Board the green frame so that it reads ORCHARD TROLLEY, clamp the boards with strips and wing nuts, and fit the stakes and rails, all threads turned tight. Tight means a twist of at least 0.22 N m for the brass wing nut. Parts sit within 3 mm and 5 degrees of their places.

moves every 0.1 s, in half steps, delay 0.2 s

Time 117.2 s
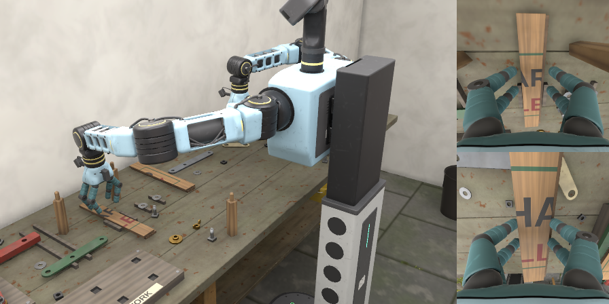C524 R511653648500600500561500579044t519472630i519532631m481532631r481472631e575596690 L408676551504600506559493580047t519532631i519468631m481468631r481532631e461601497

L503530500
L503522500
L503512500
hold
hold
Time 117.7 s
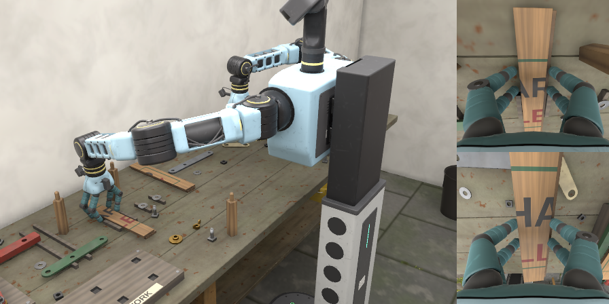C524 R511653648500600500561500579044t519472630i519532631m481532631r481472631e575596690 L408681551504600506559493580048t519532631i519468631m481468631r481532631e460602499

L502500499i500506501m500506501
Lt500497500i500504500m500504500r500495499
Lt500494499i500508499m500509499r500490498
Lt500494499m500506499
Lt500493499i500508499m500507499r500491499
Lm500507498r500492499
